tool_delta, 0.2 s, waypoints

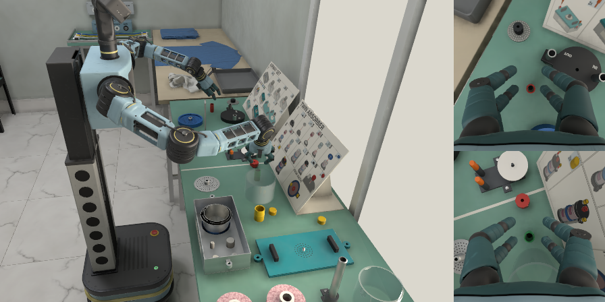R 154 784 1191, 5 88 47, 99 0 -12, 41, tips 19 -29 131, 19 28 131, -19 29 131, -19 -29 131. L -49 781 1812, 47 82 33, 58 0 -81, 37, tips 19 26 131, 19 -27 132, -19 -26 132, -19 27 132. Base. Camera 885, 2 54 84, 100 -3 0

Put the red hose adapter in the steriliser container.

R489499522500500500499t500500500i500499500m500500500r500499500 L487504521500500500499t500500500i500500500m500500500r500500500 B500500500
